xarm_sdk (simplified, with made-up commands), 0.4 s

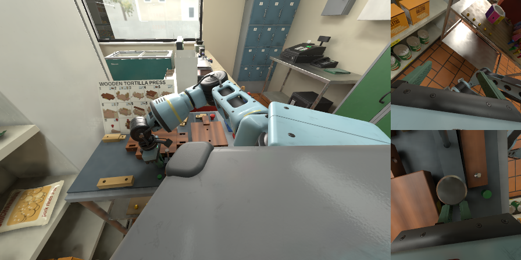R 431 -347 843, -16 -8 -98, -47 88 0, 17. L 188 209 716, 47 -57 -67, -63 -75 20, 110. Base. Head -66 40. Camera 137 -78 1346, 31 -70 -64, -92 -40 0
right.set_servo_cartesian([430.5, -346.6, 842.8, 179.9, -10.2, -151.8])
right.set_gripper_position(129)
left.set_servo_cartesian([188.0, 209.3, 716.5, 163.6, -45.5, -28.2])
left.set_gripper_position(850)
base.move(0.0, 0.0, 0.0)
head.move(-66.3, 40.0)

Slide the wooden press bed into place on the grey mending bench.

right.set_servo_cartesian([433.1, -352.6, 891.7, 179.9, -9.8, -153.5])
right.set_gripper_position(0)
left.set_servo_cartesian([187.9, 209.3, 716.7, 163.6, -45.5, -28.2])
base.move(0.1, 0.0, 0.0)
